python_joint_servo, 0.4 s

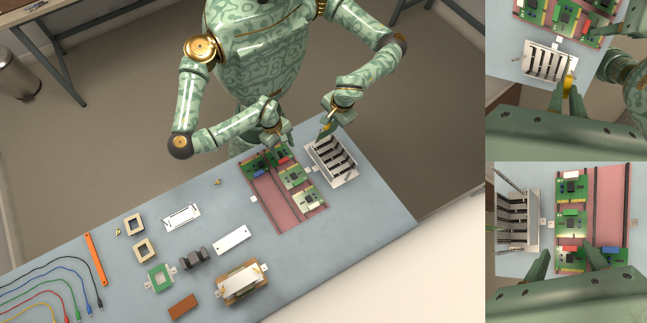R joints 79 45 -87 135 82 -100 112, 397 -122 122, 39 15 -91, 19 -98 -8, 64. L joints 89 17 -73 96 138 -132 41, 437 37 222, -7 -3 -100, -100 -7 7, 13. Torso joints 363. Base. Camera 809 -456 1175, -39 16 -91, 50 86 -7
right.servo_j([1.370, 0.779, -1.526, 2.360, 1.440, -1.749, 1.949])
right.gripper.move(0.064)
left.servo_j([1.559, 0.305, -1.273, 1.684, 2.409, -2.306, 0.714])
left.gripper.move(0.013)
torso.move(0.363)
base.move(0.000, 0.000, 0.000)

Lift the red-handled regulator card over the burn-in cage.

right.servo_j([1.379, 0.659, -1.608, 2.204, 1.589, -1.845, 2.139])
left.servo_j([1.431, 0.361, -1.266, 1.867, 2.281, -2.337, 0.710])
left.gripper.move(0.000)
